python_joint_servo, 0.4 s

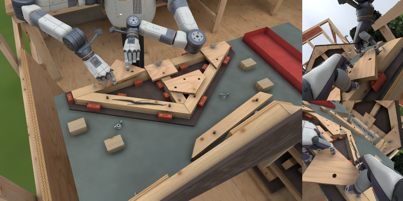R joints 107 48 -106 101 104 -47 10, 564 -122 84, -12 12 -99, 74 68 0, 46, tips 15 5 125, 15 88 126, 6 45 62, -10 42 56, -22 42 51. L joints 71 18 -84 129 1 -105 83, 494 -28 83, 57 -6 -82, -81 8 -57, 32, tips 15 -14 125, 15 -79 125, 6 -44 74, -10 -40 66, -21 -39 60. Torso joints 600. Camera 1254 7 817, -60 6 -80, 9 100 1
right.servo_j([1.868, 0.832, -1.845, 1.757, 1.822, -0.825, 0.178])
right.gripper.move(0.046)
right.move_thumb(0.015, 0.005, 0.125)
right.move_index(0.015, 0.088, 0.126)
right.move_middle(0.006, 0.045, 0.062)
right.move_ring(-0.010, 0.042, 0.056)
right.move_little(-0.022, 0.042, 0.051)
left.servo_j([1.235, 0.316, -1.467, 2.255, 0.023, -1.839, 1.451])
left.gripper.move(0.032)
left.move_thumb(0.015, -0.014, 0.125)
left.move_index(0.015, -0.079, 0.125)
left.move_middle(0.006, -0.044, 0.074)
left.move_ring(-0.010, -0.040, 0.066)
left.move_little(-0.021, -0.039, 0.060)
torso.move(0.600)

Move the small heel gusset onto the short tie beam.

right.servo_j([1.809, 0.830, -1.854, 1.762, 1.789, -0.773, 0.165])
right.gripper.move(0.031)
right.move_thumb(0.016, 0.015, 0.125)
right.move_index(0.016, 0.079, 0.126)
right.move_ring(-0.011, 0.043, 0.056)
right.move_little(-0.021, 0.041, 0.051)
left.servo_j([1.195, 0.321, -1.540, 2.238, -0.050, -1.833, 1.495])
left.gripper.move(0.031)
left.move_thumb(0.015, -0.016, 0.125)
left.move_middle(0.007, -0.044, 0.074)
left.move_ring(-0.010, -0.041, 0.066)
